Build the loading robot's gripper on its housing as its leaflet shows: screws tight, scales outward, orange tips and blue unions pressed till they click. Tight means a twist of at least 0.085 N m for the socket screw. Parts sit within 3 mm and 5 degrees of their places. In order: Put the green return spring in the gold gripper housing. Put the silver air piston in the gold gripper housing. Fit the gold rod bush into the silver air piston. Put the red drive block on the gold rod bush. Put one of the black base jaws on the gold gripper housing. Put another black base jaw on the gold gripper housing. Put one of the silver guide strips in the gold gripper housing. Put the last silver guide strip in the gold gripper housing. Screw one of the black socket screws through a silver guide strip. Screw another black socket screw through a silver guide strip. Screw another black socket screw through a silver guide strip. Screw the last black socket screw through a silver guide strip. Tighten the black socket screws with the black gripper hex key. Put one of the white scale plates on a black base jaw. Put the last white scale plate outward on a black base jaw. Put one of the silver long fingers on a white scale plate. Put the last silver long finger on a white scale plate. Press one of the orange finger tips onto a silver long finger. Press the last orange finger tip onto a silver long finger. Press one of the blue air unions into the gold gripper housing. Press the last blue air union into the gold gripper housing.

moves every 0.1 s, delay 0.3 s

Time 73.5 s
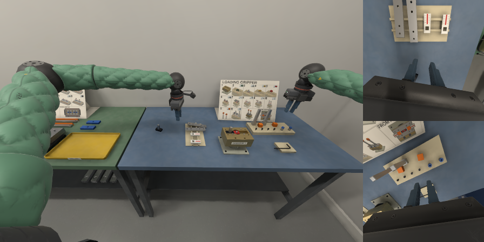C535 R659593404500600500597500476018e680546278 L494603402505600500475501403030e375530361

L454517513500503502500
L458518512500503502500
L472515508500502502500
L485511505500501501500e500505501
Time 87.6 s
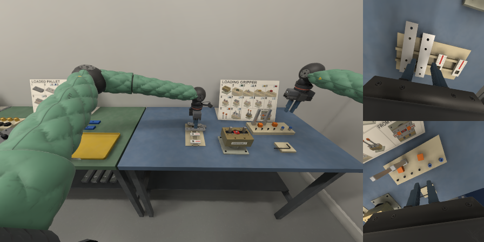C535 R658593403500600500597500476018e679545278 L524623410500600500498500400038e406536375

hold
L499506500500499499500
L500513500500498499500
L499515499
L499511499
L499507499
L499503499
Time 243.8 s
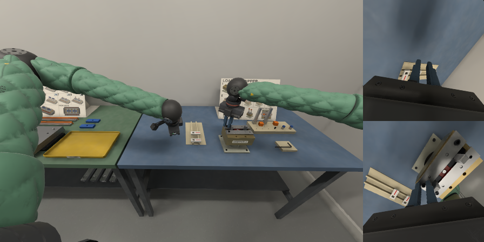C535 R564603384500600500579500439013e663548305 L491607378501587550481451585016e371521355

R500498499500449500500
R500499498500468500500
R500499499500490500500
hold
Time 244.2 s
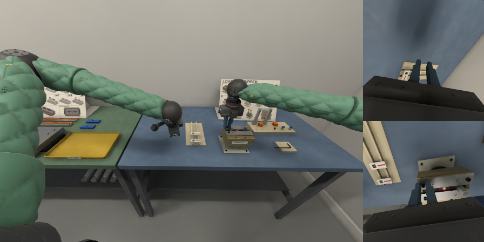C535 R564605384500600500599500517013e663550305 L491608378501587550481451585016e371522356

R500498499500500500500
hold
R500498498500500500487
hold
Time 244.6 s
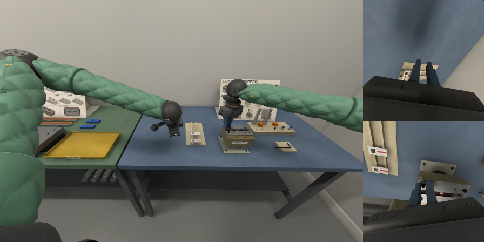C535 R564605384500600500594500535013e663551305 L491608378501587550481451585016e371522356

R500499499
hold
hold
hold
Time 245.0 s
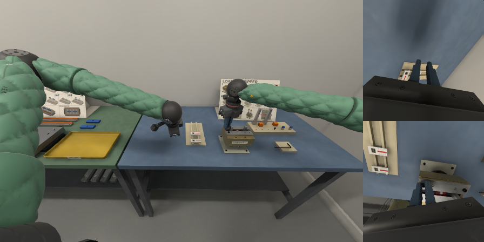C535 R564604384500600500594500535009e663551305 L491608378501587550481451585016e371522356

R500499499500504500500
R500499499500523500500e496499504
R500499499500543500500
R500499499501552500500
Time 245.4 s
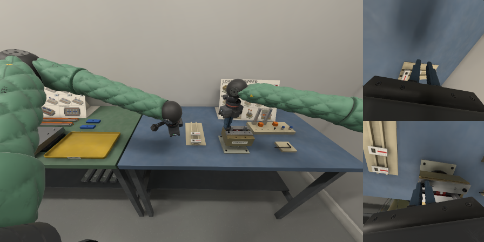C535 R564604384500600500594500535008e663551305 L491608378501587550481451585016e371522356

R500499499501555500500
R500499499500555500500e499500502
R500499499500554500500
R500499499501555500500
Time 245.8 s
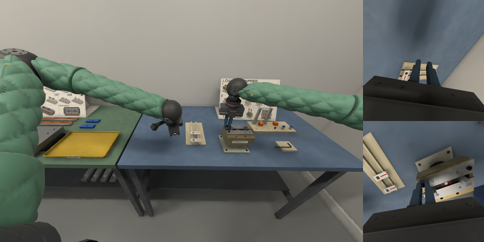C535 R564604384500600500596500471008e663549305 L491607378501587550481451585016e371521356

R500499499501553500500e498500502
R500499499500554500500
R500499499500554500500
R500499499501553500500e497499503
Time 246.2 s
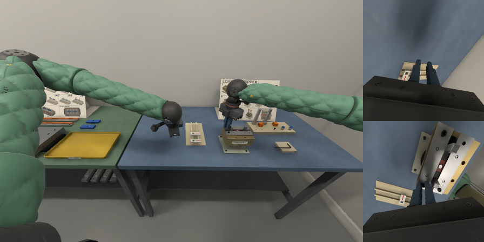C535 R564605384500600500542500409008e663549305 L491608378501587550481451585016e371522356

R500499499501553500500
R500499499500555500500
R500499499500555500500
R500499499500555500500e498500503
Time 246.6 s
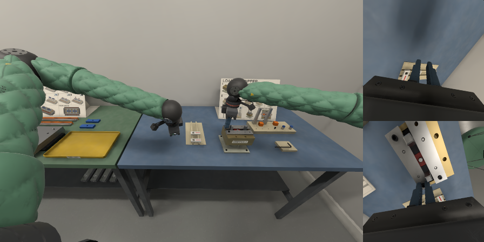C535 R564603384500600500463500407008e663546305 L491607378501587550481451585016e371521356

R500499499501555500500
R500499499501554499500
R500499499500553500500e497499503
R500499499500554500500
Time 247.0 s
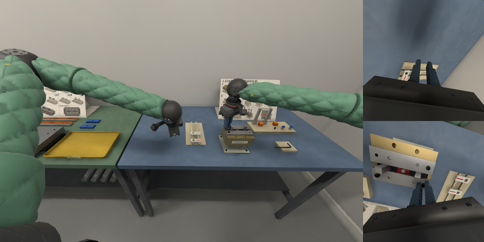C535 R564605384500600500406499467008e663547305 L491608378501587550481451585016e371522356

R500499499500554500500
R500499499500554500500
R500499499500554500500e496497504
R500499499500554500500
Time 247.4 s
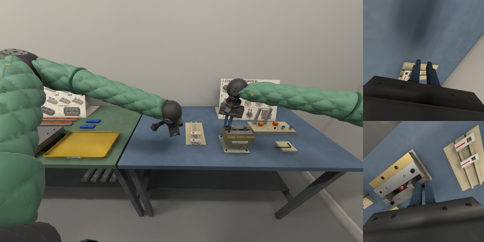C535 R564604384500600500407500537008e663545305 L491607378501587550481451585016e371521356

R500499499500555499500
R500499499500555499500
R500499499501551500500
R500499499501530500500e497499503
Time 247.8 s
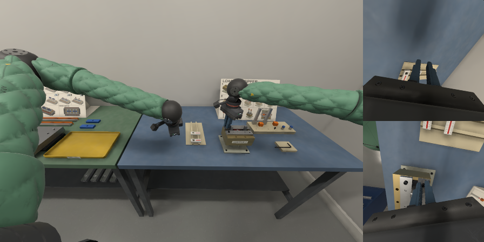C535 R564604384500600500474500597008e662543305 L491607378501587550481451585016e371521356

R500499499500510500500
hold
hold
R500499499500500500510
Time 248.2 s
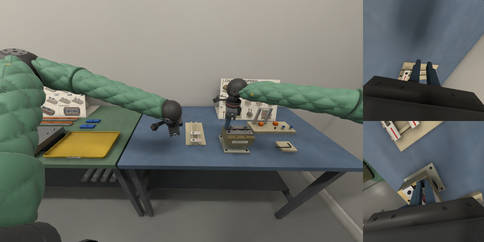C535 R564604384500600500532500595008e662542305 L491607378501587550481451585016e371521356

R500499499500500500505
hold
hold
hold
hold
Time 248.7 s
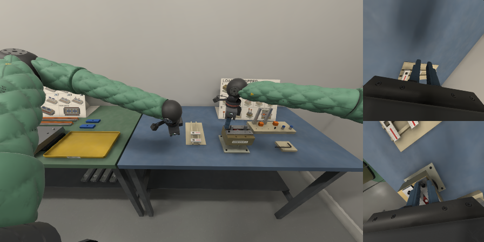C535 R564604384500600500533500594018e662542305 L491607378501587550481451585016e371521356

R500498499500487500500
R500498499500465500500
R501498499500451500500
R501498499500447500500e498505503
R500498499500446501500
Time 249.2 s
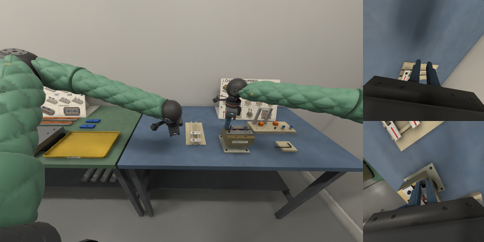C535 R564604384500600500526500597013e662542305 L491607378501587550481451585016e371521356

R500498498500446501500
R500499498500446500500e498505503
R500499499500446500500
R500499499500446500500
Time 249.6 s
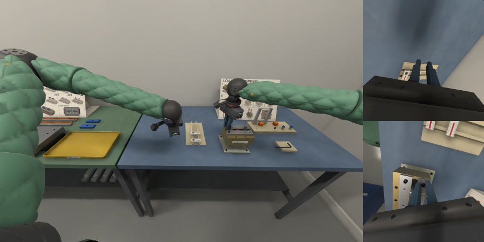C535 R564604384500600500449500586013e662544305 L491607378501587550481451585016e371521356

R500499499500446500500
R500499499500445500500e497504504
R500498499500446500500
R500498499500447500500
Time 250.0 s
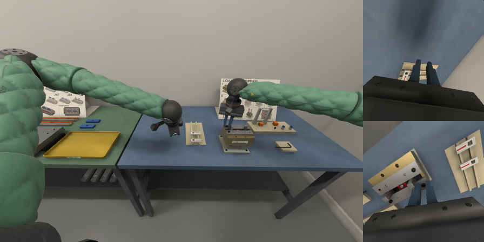C535 R564604384500600500402500521013e663545305 L491607378501587550481451585016e371521356

R500499498500446500500
R500499499500445500500e499504502
R501499499500445500500
R501498499500446500500
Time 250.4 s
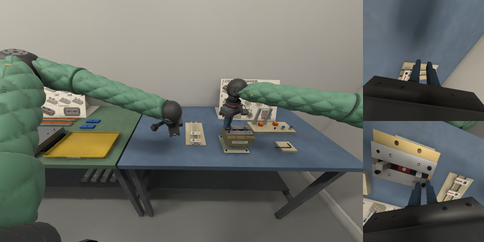C535 R564604384500600500413500451013e662547305 L491607378501587550481451585016e371521356

R500498499499446500500
R500499499499445500500e498504503
R500499499500445501500
R500498499500446500500
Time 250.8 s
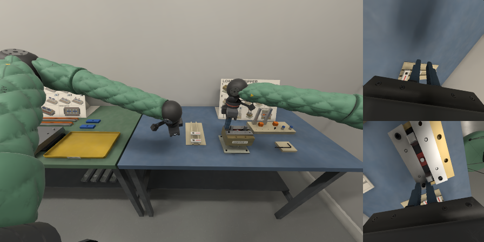C535 R564604384500600500488500401013e663548305 L491607378501587550481451585016e371521356

R500499499500446500500e498504503
R500499499500446500500
R500499498500447500500
R500499498500446500500
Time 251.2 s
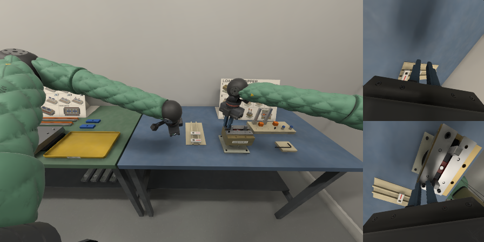C535 R564604384500600500565500424013e663549305 L491607378501587550481451585016e371521356

R500498499500446500500e496501504
R500498499499458500500
R500498499500480500500
hold
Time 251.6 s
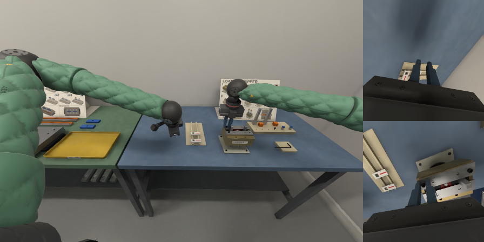C535 R564604384500600500600500497013e663550305 L491608378501587550481451585016e371521356

hold
hold
R500499499500500500486
hold
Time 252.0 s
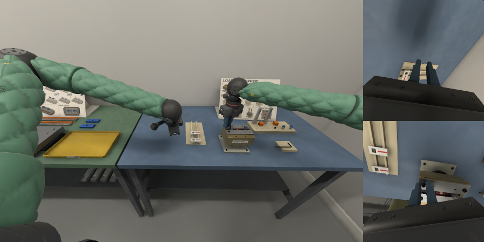C535 R564603384500600500594500535013e663549305 L491606378501587550481451585016e371521355

hold
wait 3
R500499499500513500500
R500499499500535500500
R500499499500549500500
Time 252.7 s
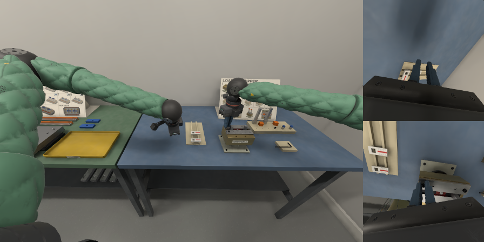C535 R564603384500600500594500535008e663549305 L491606378501587550481451585016e371521355

R500499499500553500500e498501503
R500499499500553500500
R500499499500554500500
R500499499501554500500e498500502
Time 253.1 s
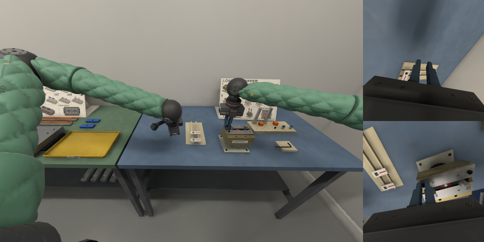C535 R564604384500600500598500480008e663549305 L491607378501587550481451585016e371521355

R500499499501554500500
R500499499500554500500
R500499499500553500500e497499503
R500499499500555500500
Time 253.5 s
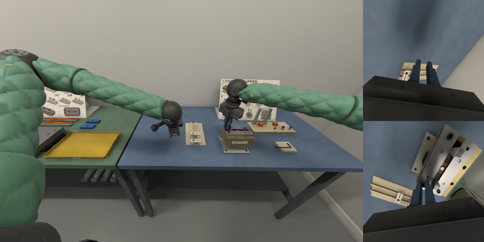C535 R564604384500600500551500414008e663549305 L491607378501587550481451585016e371521356

R500499499501554500500
R500499499501555499500
R500499499500554500500e496498504
R500499499500554500500
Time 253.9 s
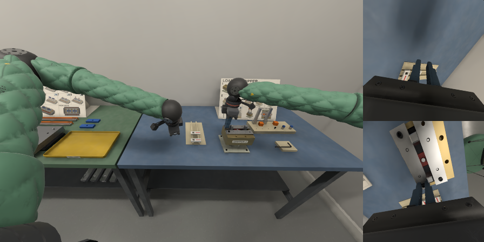C535 R564603384500600500472499404008e663547305 L491606379501587550481451585016e371521356

R500499499501554500500
R500499499501555500500
R500499499500555500500
R500499499500553500500e498498503
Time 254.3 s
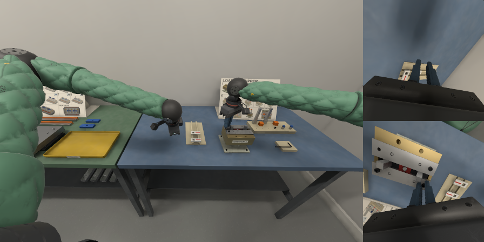C535 R564603384500600500410500456008e663545305 L491606378501587550481451585016e371521356

R500498499500554500500
R500499499500554500500
R500498499500554500500e497499503
R500499499500554499500
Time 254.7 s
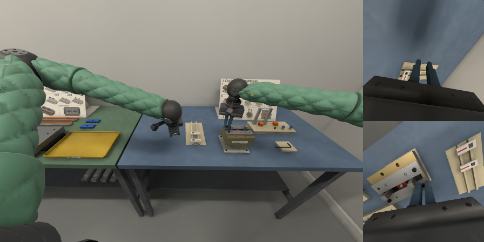C535 R564605384500600500407500537008e663546305 L491607378501587550481451585016e371522356

R500499499500555499500
R500499499500554500500
R500498499501555500500e497498503
R501498499501542500500
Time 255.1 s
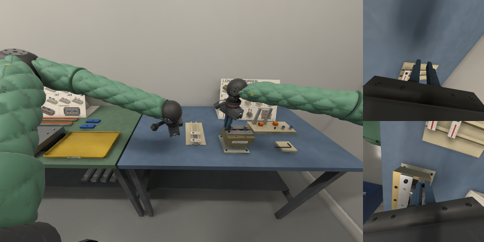C535 R564604384500600500456500590008e662544305 L491607378501587550481451585016e371521356

R500498499500520500500
hold
hold
hold
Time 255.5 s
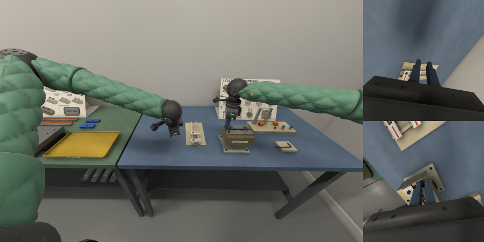C535 R564604384500600500531500595008e662542305 L491607378501587550481451585016e371521356

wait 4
R500498499500500500510
R500498499500500500505
hold
hold
hold
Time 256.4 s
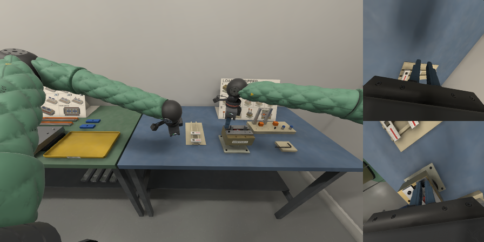C535 R564604384500600500533500594008e662542305 L491607378501587550481451585016e371521356

hold
R501498499500488500500
R501498499500466500500
R500498498500450500500e497505504
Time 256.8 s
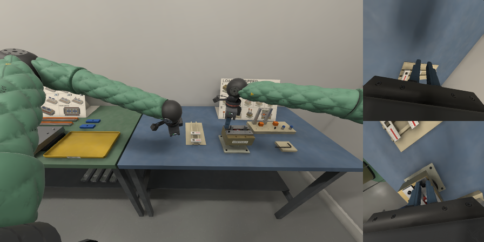C535 R564604384500600500533500594013e662542305 L491607378501587550481451585016e371521356

R500498498500445500500
R500498499500447500500
R500499499500447501500e498506503
R500499499500446501500
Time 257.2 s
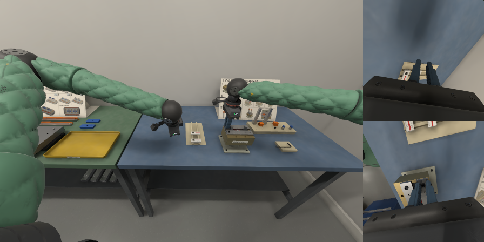C535 R564604384500600500488500599013e662543305 L491607378501587550481451585016e371521356

R500498499500446500500
R500499499500446500500
R500499499500445500500e498504503
R500499498500446500500
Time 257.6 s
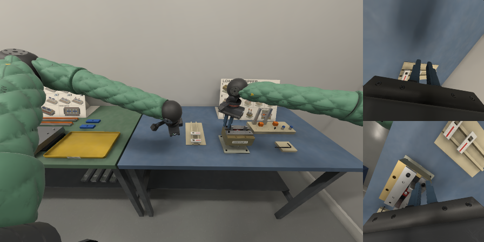C535 R564604384500600500419500559013e663545305 L491607378501587550481451585016e371521356

R500498498500446500500
R500498499500445500500
R501498499500445500500e499504502
R500499499500445500500
